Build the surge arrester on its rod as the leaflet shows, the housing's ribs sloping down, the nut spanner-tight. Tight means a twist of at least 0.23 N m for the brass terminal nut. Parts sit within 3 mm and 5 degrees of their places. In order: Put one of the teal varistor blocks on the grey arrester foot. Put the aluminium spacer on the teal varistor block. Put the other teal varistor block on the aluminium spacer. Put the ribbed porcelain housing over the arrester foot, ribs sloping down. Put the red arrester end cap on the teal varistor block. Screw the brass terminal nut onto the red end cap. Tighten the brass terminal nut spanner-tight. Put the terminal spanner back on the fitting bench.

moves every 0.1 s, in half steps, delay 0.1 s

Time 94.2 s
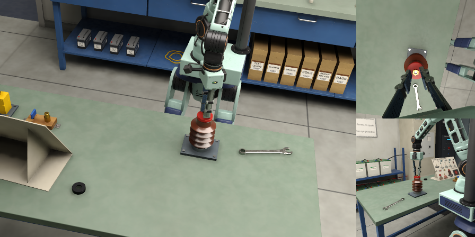C540 R540752567499600499469501595027e559643645

R500502502500390500500
R500500500500390502500
R500500500500390502500
R500500500500392502500
R498500500500392502500
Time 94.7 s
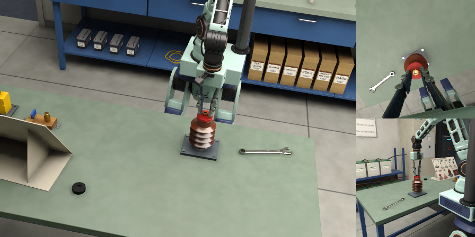C540 R540752567500600498402500522027e555642645

R500500500500390502500
R500500500502390502500
R500500500502390502500
R500500498500390500500
R500500500500390500500
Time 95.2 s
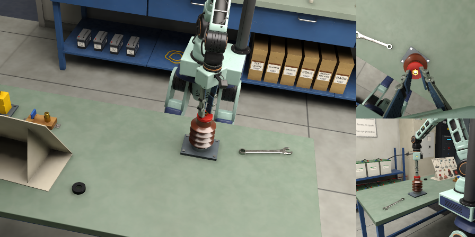C540 R540752567499600499431499427027e551642645

R500500500500390502500e496500502
R500500500500392502500
R502500500500392502500
R500500500500390502500
R500500500500390500500
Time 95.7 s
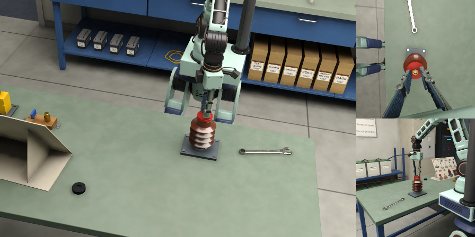C540 R540752567499600499527499404027e549642646

R500500500500402500500
R498500500500430500500
R500500500500460500500
R500500500500482500500
hold
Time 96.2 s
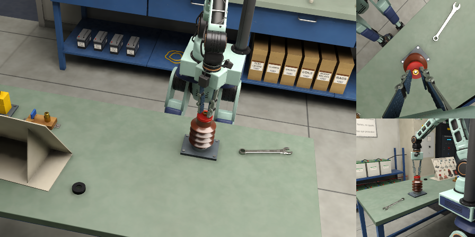C540 R540752567500600499581499441027e546642646

hold
R500500500500500500486
hold
hold
hold
R500500500500506500500
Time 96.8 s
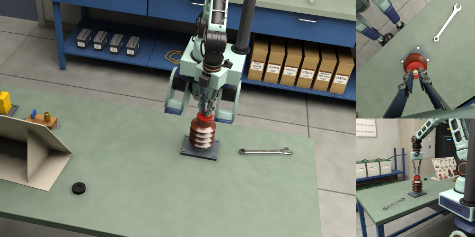C540 R540752567500600499582499442016e546642646

R500500500500520500500
R500500500500544500500
R500500500500576500500
R500500500500600500500
R500500500500610498500
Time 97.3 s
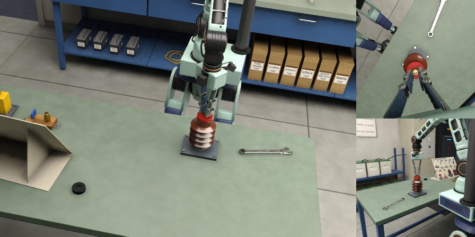C540 R540752567500600499558499418016e547642646

R500500500500610498500e516500498
R500500500500610498500
R500500500500608500500
R500500500500608500500
R500500498500610498500
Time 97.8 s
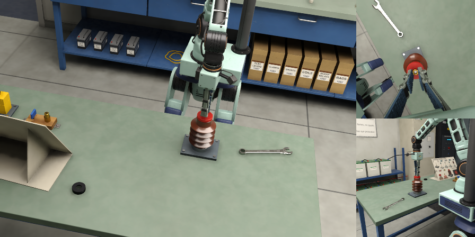C540 R540752567500600499460499408016e551642646

R500500498500610498500
R500500498500610498500
R500500498498610498500
R500500498498610500500
R498500498500610500500
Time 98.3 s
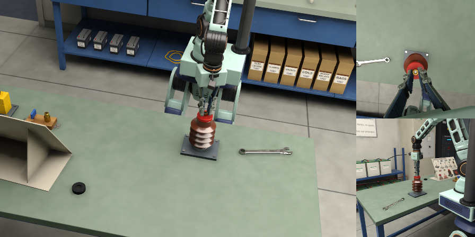C540 R540752567500600499401500488016e553642645

R498500498500610498500
R498500498498610498500e518502498
R498500498498610498500
R498500498500610500500
R498500498500608500500
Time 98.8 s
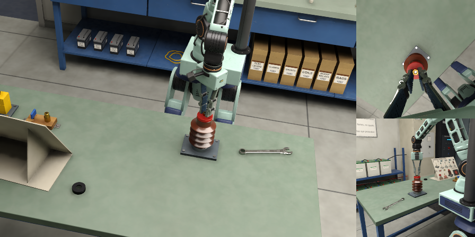C540 R540752567500600499439501579016e557643645

R498500498498608500500
R498500500498610500500
R496500500498610498500
R496500500500610498500e524506494
R498500500500610498500
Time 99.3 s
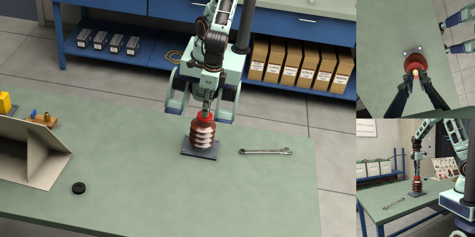C540 R540752567500600499536501593016e561644644

R498500500500598500500
R498500500500572500500
R498500500500542500500
R498500500500518500500
hold
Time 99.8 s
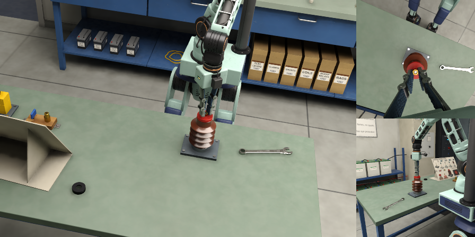C540 R540752567500600498590501543016e566645643

hold
R498500500500498500511
hold
hold
hold
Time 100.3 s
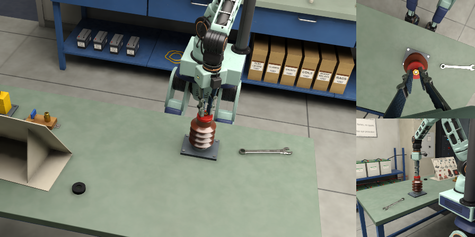C540 R539752567500600498591501541025e566645643

R502500500500494502500
R500500500500480502500
R500500500500456500500
R498500500502424500500
R500500500502400502500
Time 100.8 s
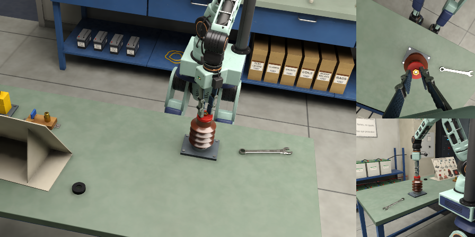C540 R540752567499600498583501556027e565645643

R502500500500392502500
R500500500500392500500
R500500502500392500500
R500500500500392502500
R500498500500390502500
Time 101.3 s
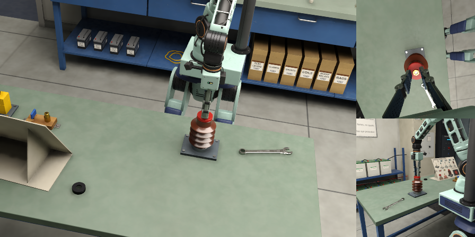C540 R540752567500600499499501600027e559643644

R500500500500390502500
R500500500500390500500
R500500500502390500500e492500500
R500500500500392502500
R500500500500390502500
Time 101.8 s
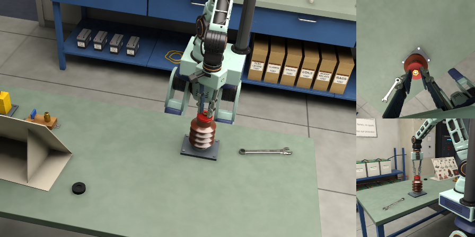C540 R540752567500600499414500550027e555643645

R500500500500390502500
R500500500500390502500
R500500500500390502500
R500500500502390502500
R500500500502390502500
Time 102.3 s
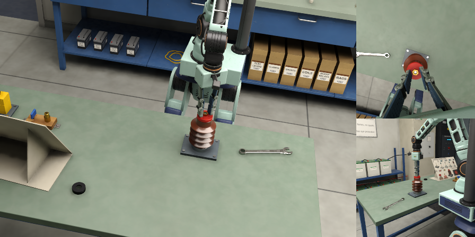C540 R540752567499600498413499452027e552642646

R500500500500390502500
R500500500500392500500
R500500500500390500500
R500500500500392502500
R500500500500392502500e498498500
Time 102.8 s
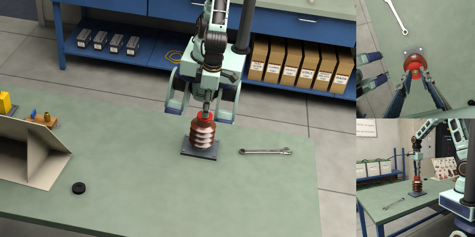C540 R540752567500600499497499400027e549642646

R500500500500390502500
R500500500500400500500
R498500500500430500500
R500500500500460500500
R502500500500482500500
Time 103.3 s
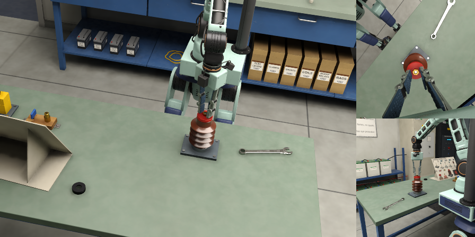C540 R539752567500600499576499435027e547642646

hold
hold
R500500500500500500486
hold
hold
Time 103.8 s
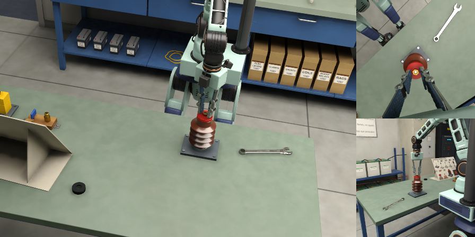C540 R540752567500600499582499442024e547642646

hold
R500500500500506500500
R500500500500520500500
R500500500500544500500
R500500500500576500500
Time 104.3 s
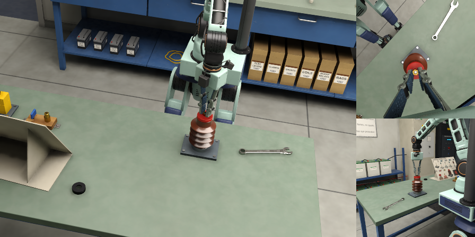C540 R540752567500600499575499433016e547642646

R500500500500600498500
R498500500500608498500
R500500500500610498500
R500500500500608500500
R500500500500610500500
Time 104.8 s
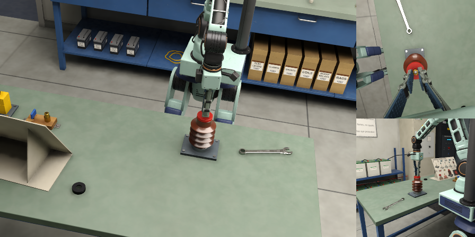C540 R540752567500600499490499401016e549642646

R500500500500610498500
R498500500500608498500
R498500500500610498500e516502498
R498500500500610498500
R500500498500610500500
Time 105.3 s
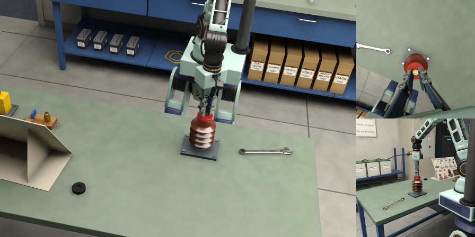C540 R540752567500600499409499458016e552642645

R498500498500610500500
R498500498500610498500
R498500498498610498500
R498500500498608500500
R498500498500610500500
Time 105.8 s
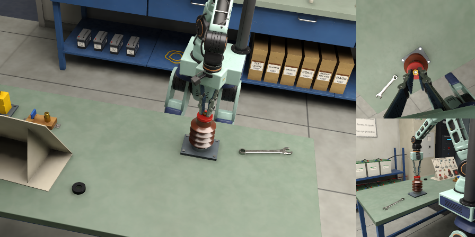C540 R540753567500600499417500556016e555643645

R498500498500610498500
R498500500498610498500e522502498
R498500500498610500500
R498500500500610500500
R498500500500610500500
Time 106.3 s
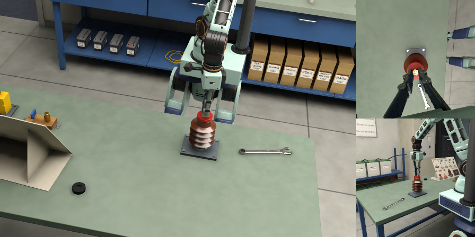C540 R540753567500600499506501600016e560643644

R498500500500610500500
R498500500500610498500
R498500500500598498500
R498500500500570500500
R498500500500542502500
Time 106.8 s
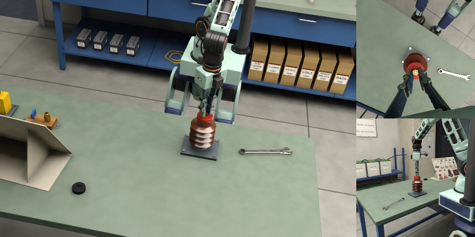C540 R540753567500600499585500552016e565644643

R498500500500518500500
R500500500500492500500
hold
hold
hold
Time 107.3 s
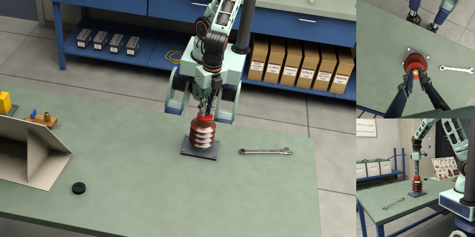C540 R540753567500600499589501546016e566645643

hold
R500500500500498500516
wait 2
R500500500
R502494500
R506482500500498500500
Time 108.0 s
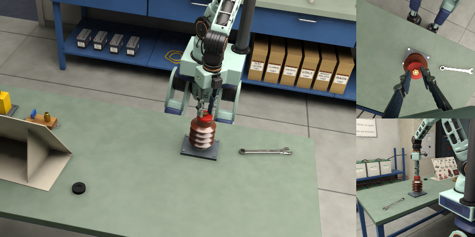C540 R540753567500600499588501547032e566645643

R518476500500494500500
R540484500500484500500
R566494500500474500500
R590504501500464500500
R602512499500458500500
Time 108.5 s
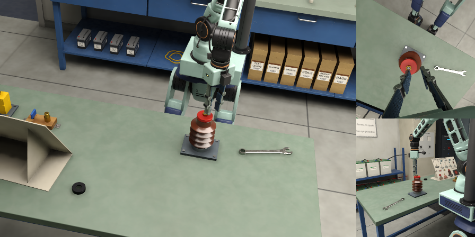C540 R548749567500600499582501557032e566643647

R606518499502458500500
R606524501502456500500
R604534501500454500500
R598544501500454498500
R592558501500452498500
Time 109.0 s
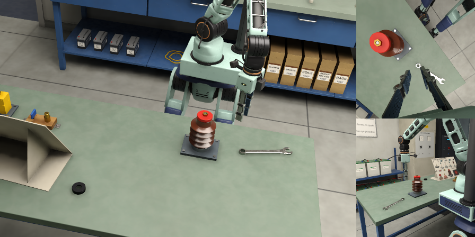C540 R576754567499600499553501585032e573645646

R584568499500454498500
R576576501500456498500
R566582500500456498500
R560582498500458498500
R552574498498464498500
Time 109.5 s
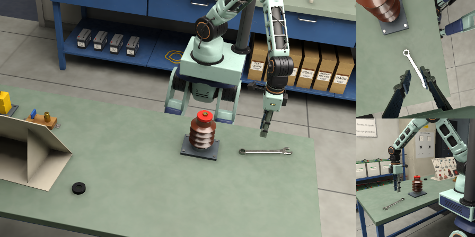C540 R599773567500600500512500599032e584653638

R540556500498474498500
R524534502500484500500
R510514500500492500500
hold
hold
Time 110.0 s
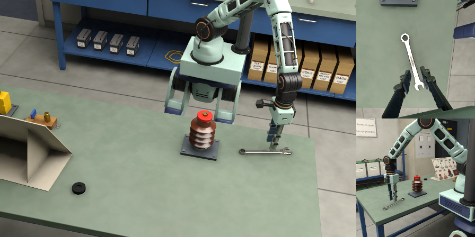C540 R608787567499600501490499599032e590660632

hold
hold
hold
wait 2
R500516498
R502532496498502500500
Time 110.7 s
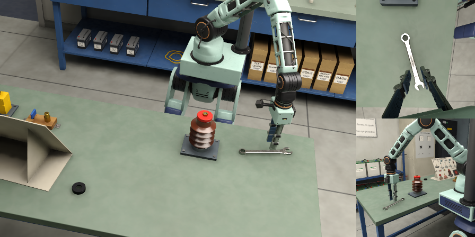C540 R608787567500600500490500599032e590660632

R502538494
R502534498
R500520500
hold
R500500500
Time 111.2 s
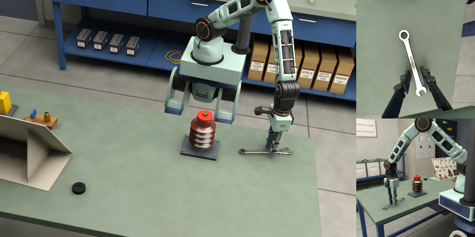C540 R608794567500600500491500600032e592664629

hold
hold
R500504500
R500510500
R500512500
R500500500
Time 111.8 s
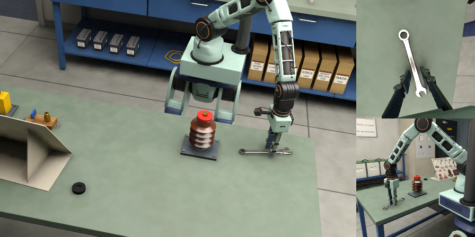C540 R608795567500600500490500600032e592664628

hold
hold
hold
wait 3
R502500498502502500500
R502500496502502500474
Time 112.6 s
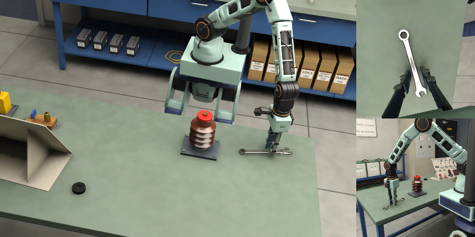C540 R608795567500600500491500600032e592664628

hold
hold
hold
hold
hold
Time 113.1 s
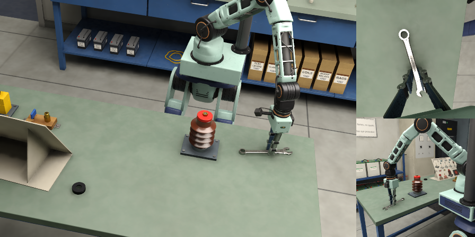C540 R609795566500600500491500600018e592665628

hold
hold
R496482502
R492462506
R474440516500504498500
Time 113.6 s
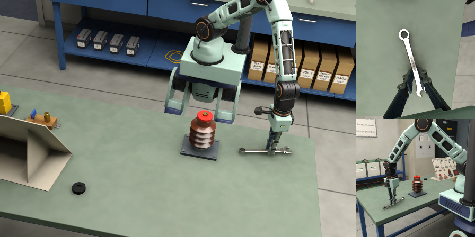C540 R608793566500600500491500600017e592664628

R456428526500508500500
R442420536500510500500
R438418540502510502500
R432420538502510502500
R428424531502510502500
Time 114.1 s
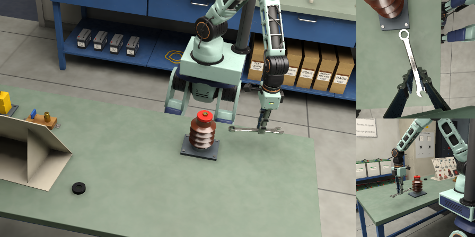C540 R594773575501600500499500600017e580650641

R420430527502510502500
R412436521502512502500
R406444511500512500500
R398452503500512502500
R394462495502510502500
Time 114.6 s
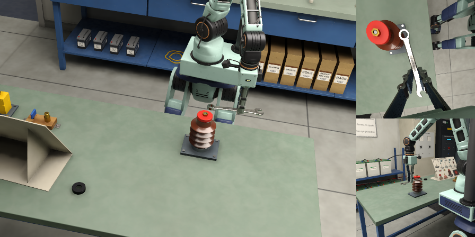C540 R571755580501600499509501600017e563640655

R394470487502510502500
R394474483500510502500
R392476483500510502500
R392478483500510502500
R392480483500510502500
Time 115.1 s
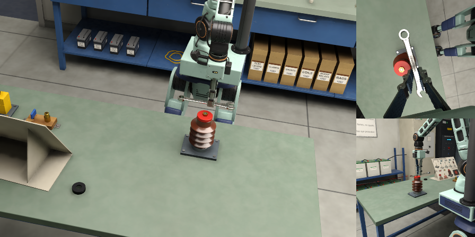C540 R542748577501600500519500598017e556639656

R392478483500510502500
R398480483498510502500
R416496487500510502500e498512462
R438512492500508502500e502514462
R466526494500506502500
